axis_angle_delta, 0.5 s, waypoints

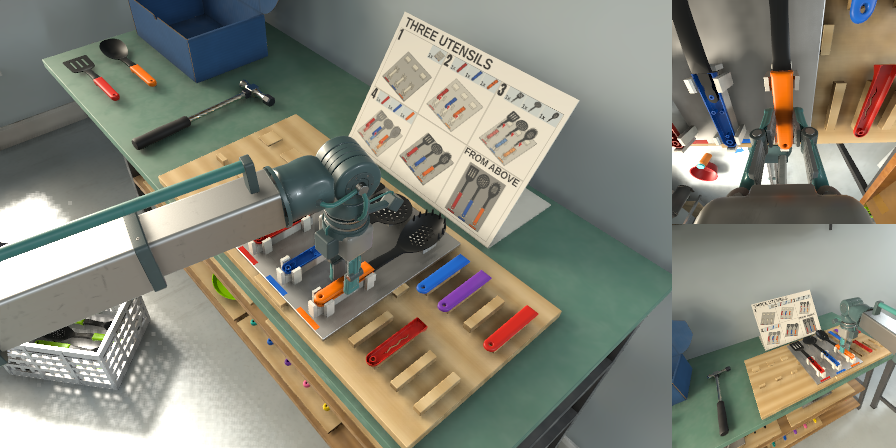R 805 -165 71, 0 1 -100, 1 -100 -1, 21. Base. Camera 433 -600 776, 44 54 -71, 77 -63 0

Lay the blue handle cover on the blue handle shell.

rotation: 0.01 0.01 -1.00 0.5; gripper: 3.5
base: 0.0 0.0 0.0
